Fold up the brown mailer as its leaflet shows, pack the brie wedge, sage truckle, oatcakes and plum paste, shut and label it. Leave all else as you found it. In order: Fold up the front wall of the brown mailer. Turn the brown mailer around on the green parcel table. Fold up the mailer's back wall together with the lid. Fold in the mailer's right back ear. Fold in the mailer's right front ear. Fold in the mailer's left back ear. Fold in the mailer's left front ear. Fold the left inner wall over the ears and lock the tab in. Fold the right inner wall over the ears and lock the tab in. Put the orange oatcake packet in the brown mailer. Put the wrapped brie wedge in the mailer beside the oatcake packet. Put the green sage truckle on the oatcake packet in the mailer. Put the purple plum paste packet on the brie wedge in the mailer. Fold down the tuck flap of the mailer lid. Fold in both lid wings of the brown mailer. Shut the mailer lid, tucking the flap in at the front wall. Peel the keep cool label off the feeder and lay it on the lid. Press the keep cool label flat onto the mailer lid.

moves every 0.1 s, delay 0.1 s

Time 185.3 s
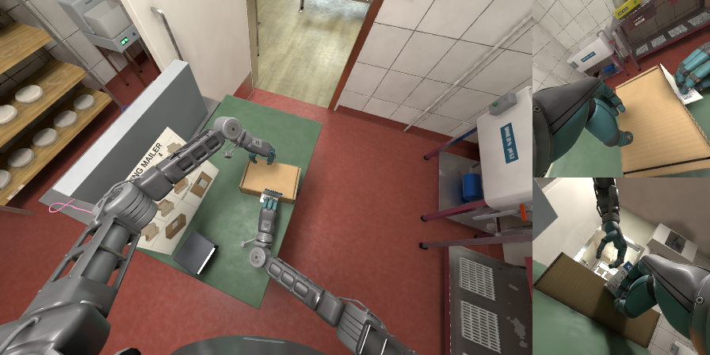C566 R504690305517551584511414550002t515538622i520556624m504554623r488553622e564651206 L496669342502600500400502503040t515481625i521426625m504426625r487425622e416611277 E505566

Rt501515495i499487495m500496499r500499500
R500501502t501516494i499485494m501496499r500498500
R500501501t502516493i499484493m501495498
R499500498500500499500t502517493i500484493
R498498494501500499500t502518492i499483493
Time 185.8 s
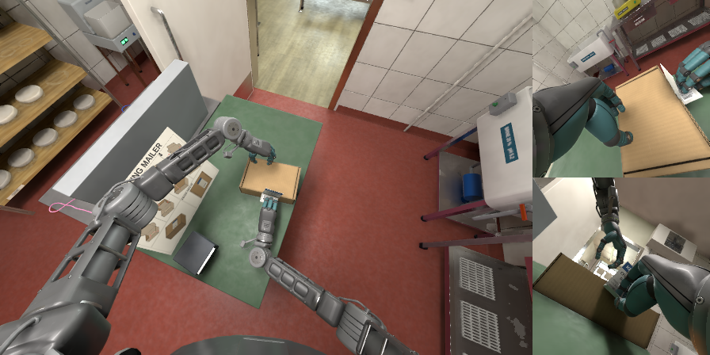C566 R505689305517551584511414549000t515541622i521555624m504553624r488551622e564651206 L496669342502600500400502503040t515481625i521426625m504426625r487425622e416611277 E505566

R497496491502501499500t502518493i498483493m500494498r500499500
R498495491502501500500t502516493m500491496
R498495491502501500500t504518492i501482492m500490495r500499500
R498495492502501499500t505521491i502481491m501490495r500498500
R499497494
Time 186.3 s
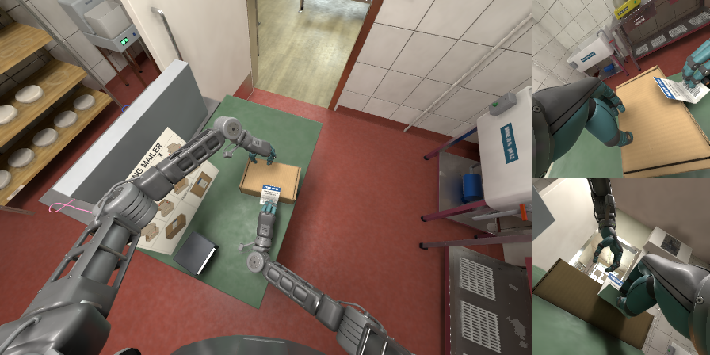C566 R503687301519548586511412547000t513543621i518552624m503552624r488550622e564651204 L496669342502600500400502503040t515481625i521426625m504426625r487425622e416611277 E505566

R499498498501500500500
R500500500i498483492m500489494
hold
R500498500 L499500500
R500484498502500499500 L497500501
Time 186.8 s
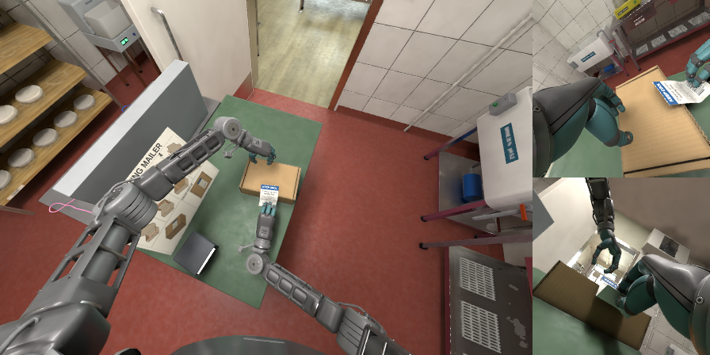C566 R503686300519547586511412545000t514542622i521551625m504553625r488548622e564651203 L496669342502600500400502503040t515481625i521426625m504426625r487425622e416611277 E505566

R499469495505499499500 L495500503
R499460495506498499500e515499496 L493500503
R500459497506498499500e515499499 L493500503500501500500
R502459502506499499500e512499502 L493500504
R503462508506499499500e509499504 L494500504
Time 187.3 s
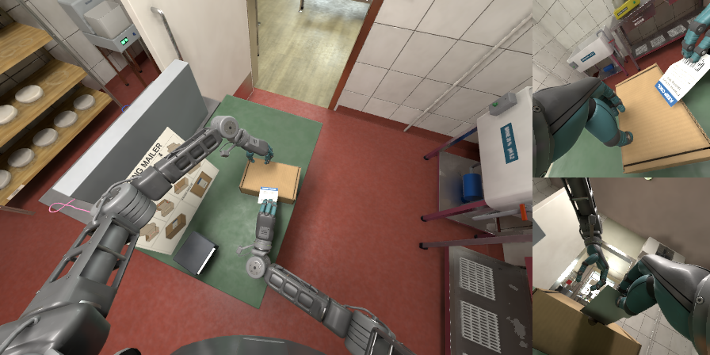C566 R503669299518539590508408538000t514542622i521551625m504552625r488548622e569651202 L493669343502600500400502504040t515481625i521426625m504426625r487425622e415611277 E505566

R505471520504499499500e507499511 L494500504
R509482531503499499500e504499517 L493500504500501500500
R511491538e502499521 L494500503
R511497540e500498523 L496499502
R511501540t505520490i498483491m501488493e498498524
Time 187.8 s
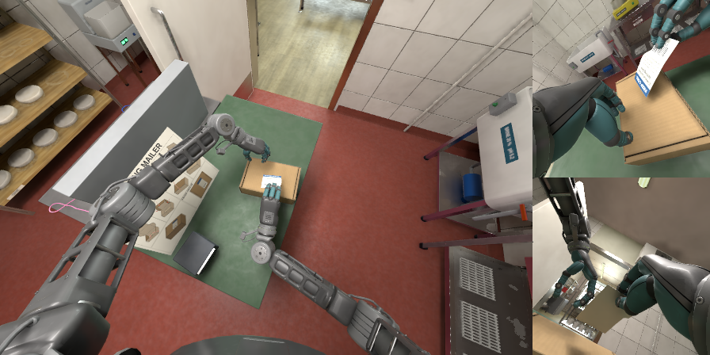C566 R507658312518534592507406533000t514542622i521551625m504552625r488548622e572650208 L490669345502600500400502505040t515481625i521426625m504426625r487425622e415610277 E505566

R511504539e497497523
R508505532e496497520
R505504523
R503502512m503491494 L500501500
hold
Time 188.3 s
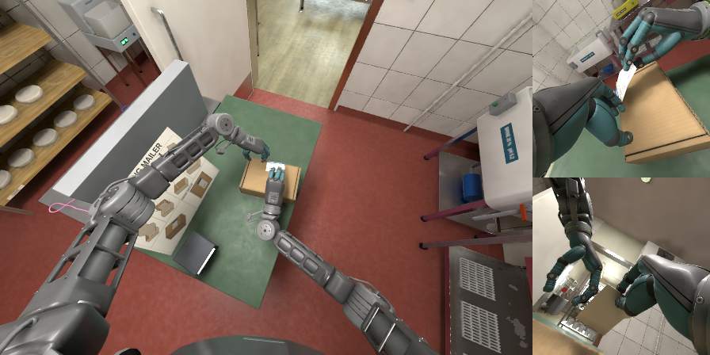C566 R511660328517534592507406533000t514541622i522551625m502551624r488548622e570649218 L490669345502600500400502505040t515481625i521426625m504426625r487425622e415610277 E505566

R500500500
hold
R499502500500501499500 L501500500
R499507499500503498500 L507501497
R498514498499506498500 L513503495
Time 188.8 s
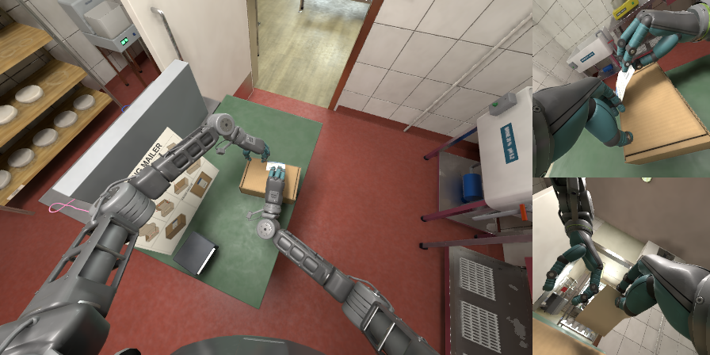C566 R511660329519534592506406533000t515542622i522551625m502551624r488548622e570649219 L490669345502600500400502505040t515481625i521426625m504426625r487425622e415610277 E505566

R497517497499507498500t504521491m503489494 L517504493
R497517496500506497500 L518504493
R497516494500504498500 L519504493
R498515491 L518505493
R497515490 L517505493
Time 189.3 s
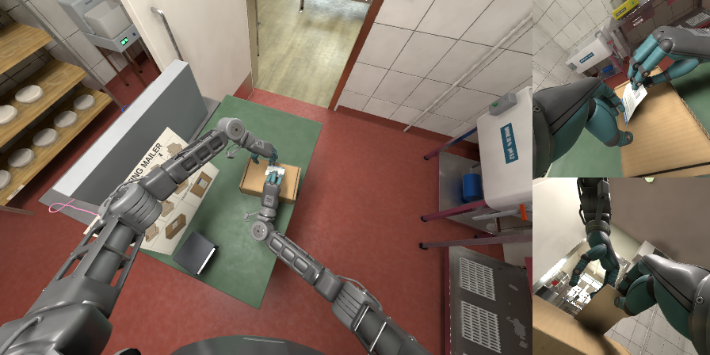C566 R510668326528533590506406533000t516541622i522551625m508551624r488548622e563649219 L499671342502600500400502505040t515481625i521426625m504426625r487425622e419612278 E505566

R498516490 L517504494
R498516492 L514503495
R498516494 L510502496
R498510497m497488492 L506501498
L502500500
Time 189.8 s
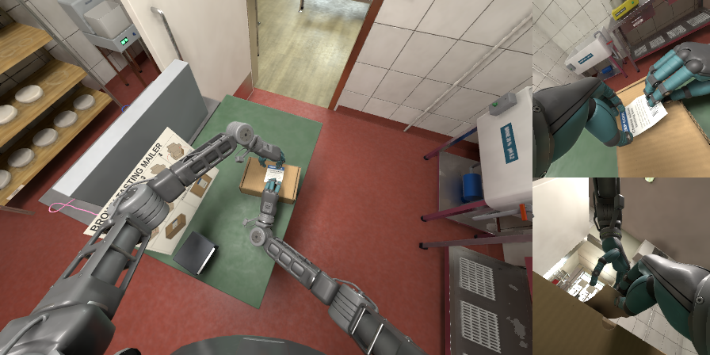C566 R509676322528534590506406533000t516541622i522551625m508551624r488548622e560650217 L506673339502600500400502505040t515481625i521426625m504426625r487425622e422613278 E505566

R501500500
hold
L501501500
R501500499 L506505499
R502500499 L512509497
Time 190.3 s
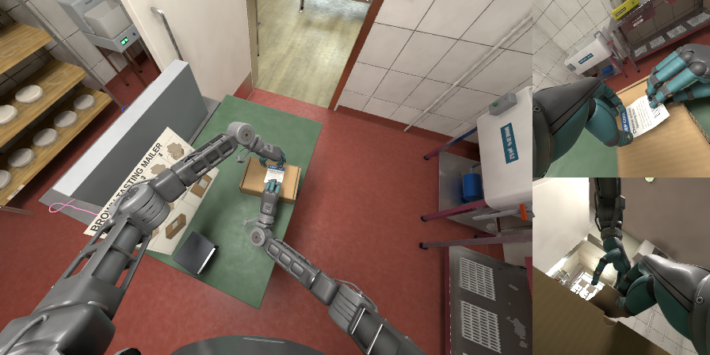C566 R509677322528534590506406533000t516541622i522551625m507551624r488548622e560650217 L506673340502600500400502505040t515481625i521426625m504426625r487425622e423613278 E505566

R503500498 L515513496
R503500498t504520491 L513514497
L508517499
L504518499
L502516499
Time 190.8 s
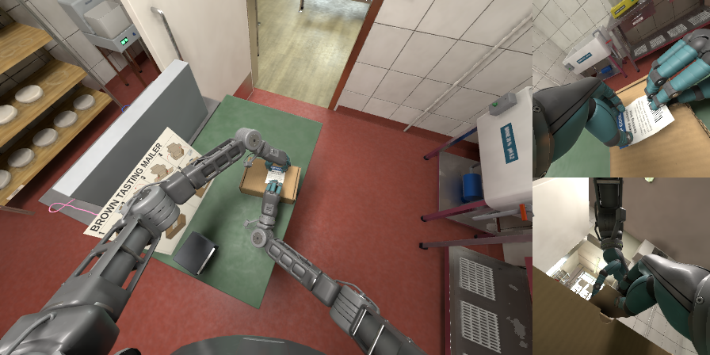C566 R510677321528534590506406533000t516541622i522551625m507551624r488548622e561650216 L512680338502600500400502505040t515481625i521426625m504426625r487425622e429616277 E505566

Rt503515494i498487494m498490494 L501511500
Rt501505498i499496498m499497498 L499509500
Rt500499500i500501500m501501500r500501500
Rt500497500i499503500m502503500r500504500 Lt497498500
Rt500495500i500505500m501505500r500506500 Lt496498500
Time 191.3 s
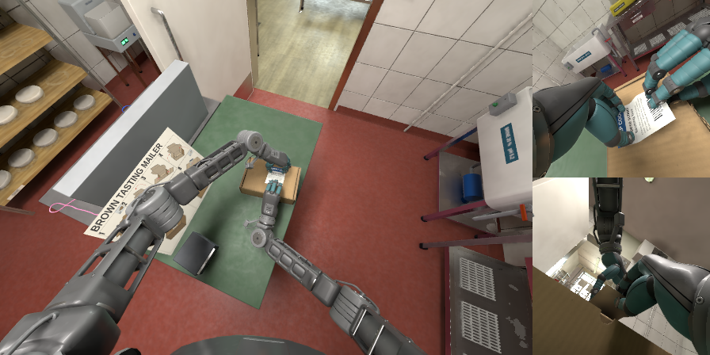C566 R510677321528534590506406533000t516540622i523552625m506553624r488549622e561650216 L512682339501600500400501505041t517482624i521426625m504426625r487425622e431616277 E505566

Rt500485502i499513500m500514501r500518500
Rt500483502i499513501m499512501r500516501 Lt495498500
Rt500484502m498509501r500511500
Rt499489500i499504500r500504500 Lt495498500
Rt499493500 Lt494498500
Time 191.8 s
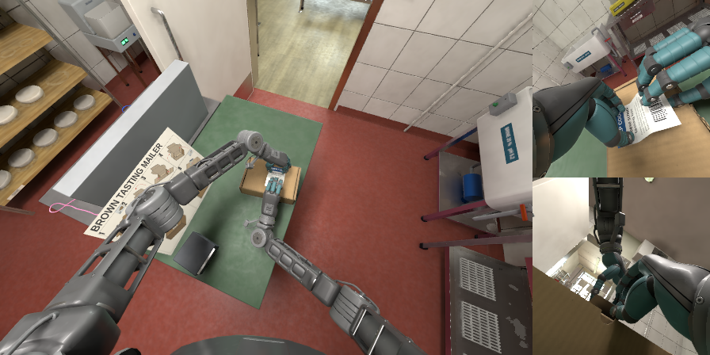C566 R510677321528534590506406533030t516522624i522566626m505567625r488567622e561650216 L513682339501600500400501505041t517482624i521426625m504426625r487425622e431616277 E505566

Rt499497500m499500500
Rt499498500m499500500 Lt494497500
Rt499500500 Lt493497500
R501500499t499501500
R501499499t498502500e504500502
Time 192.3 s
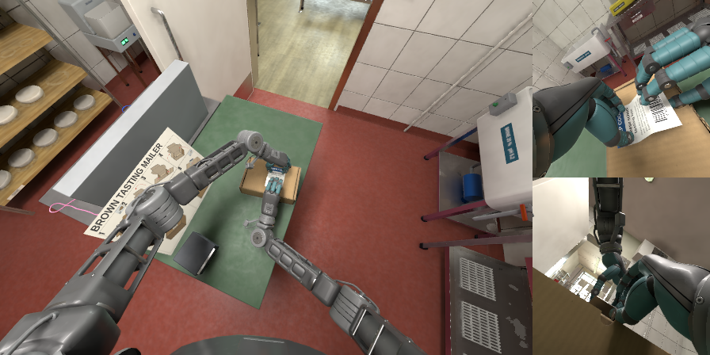C566 R510677321528534590506406533032t516520624i521567625m504567625r488568622e561650216 L513682338501600500400501504040t516481625i521426625m504426625r487425622e431616277 E505566

Le499500500
R501498499t498503500 Lt493497499
hold
Rt499502500
R501500500t499502501
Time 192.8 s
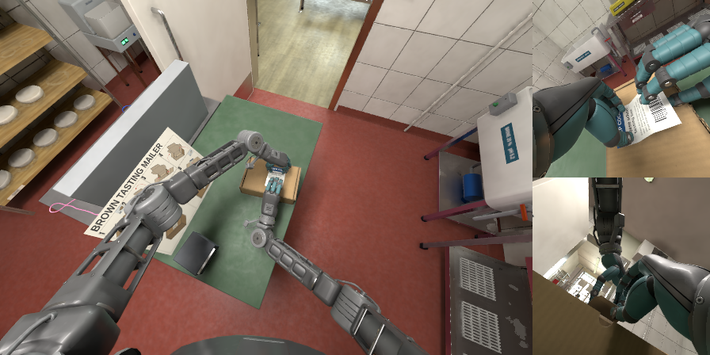C566 R510676321528534590506406533029t515524624i521567625m504567625r488568622e562650217 L513682338501600500400501504041t516481624i521426625m504426625r487425622e431615278 E505566

Lt492496500
hold
hold
R501500499 Lt492496499
R500500494 L499507499
